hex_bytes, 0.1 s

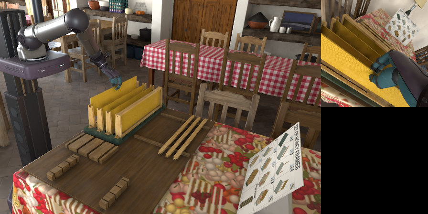R -232 573 1361, 9 100 0, 91 -8 -40, 0, tips 15 39 124, 24 53 125, 6 52 125, -10 43 56, -22 42 51. Base. Camera 1526, 2 45 89, 100 -5 0

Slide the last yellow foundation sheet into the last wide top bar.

7FC7F4860800800800FFF800800800800800800800800800800800800800800800800800800
